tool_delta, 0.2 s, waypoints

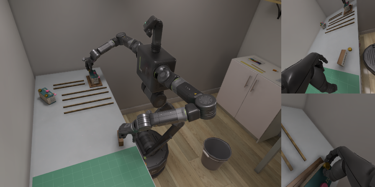R -425 892 1498, 0 100 -1, -69 1 73, 19, tips 14 28 124, 24 61 125, 6 63 125, -10 43 56, -22 42 51. L -27 844 684, 0 100 0, 89 0 -46, 52, tips 15 -1 124, 15 -93 125, 6 -44 74, -9 -40 66, -21 -39 60. Base. Camera 1811, 4 61 80, 100 -6 0

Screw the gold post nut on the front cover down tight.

R499501500499499559485t501510497i499495499m500495498r500500500l500500500 L500500500500500500501t500500500i500500500m500500500r500500500l500500500 B500500500
